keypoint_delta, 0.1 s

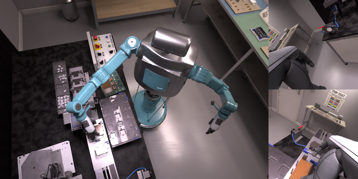R -171 1130 281, 29 95 11, 35 0 -94, 41, tips 15 8 125, 15 84 126, 7 44 74. L 580 1171 304, 0 100 0, 44 0 90, 39, tips 15 -10 124, 15 -84 125, 6 -44 74. Base. Camera 1634, 5 89 44, 100 -6 0

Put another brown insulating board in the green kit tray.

R505519502498500505501500496t500500500i500501500m500500500 L500500500502500504498500496t499501500i500501500m500500500 B500500500
